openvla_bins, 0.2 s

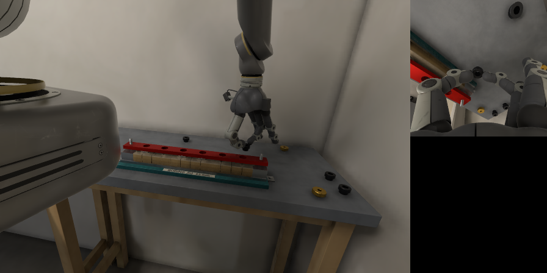R 129 25 576, 2 92 38, 81 -23 53, 17, tips 0 -23 158, 30 101 174, 0 18 160, -30 105 172. Base. Camera 268, 5 -94 -33

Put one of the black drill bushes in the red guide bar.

95 122 108 134 129 122 4 128 128 128 128 126 128 128 128 128 128 128 128 128 128 128
